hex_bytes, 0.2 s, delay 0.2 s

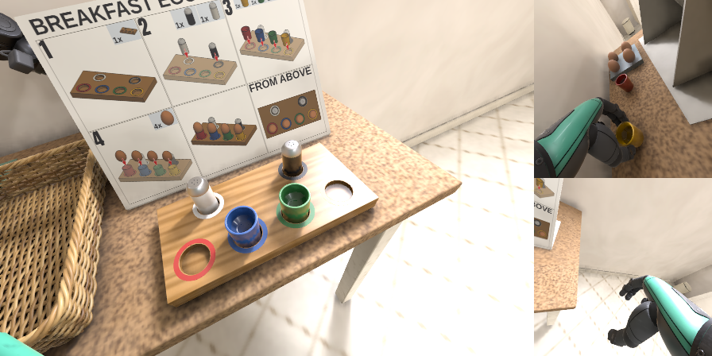R 344 113 197, 0 100 0, 18 0 98, 63, tips 15 8 125, 24 85 126, 7 85 125, -10 40 66, -21 39 60. L -397 253 495, 0 100 1, -80 0 -60, 37, tips 15 -18 124, 24 -70 126, 7 -69 125, -10 -40 60, -21 -40 54. Base. Head 19 28. Camera 1094, -9 74 67, 99 12 0

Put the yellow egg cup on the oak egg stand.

80080080080080080058D8008008008008008008008008008008008008008008007F98786F1800800800C5E8008008008008008007F480A7F58017F77F07FC7F57E9800800800800800
